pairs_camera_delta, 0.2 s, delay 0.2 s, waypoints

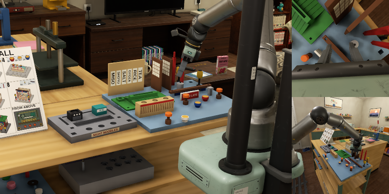R 144 -104 1984, -36 86 36, 13 -34 93, 45. Base. Camera 701, 4 -94 -35

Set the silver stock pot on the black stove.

position x=+16 y=+19 z=+52 rotation rx=+0.5 ry=+2.3 rz=+1.6 grip=-1 | base forward=+0 left=+0 turn_left=+0.0
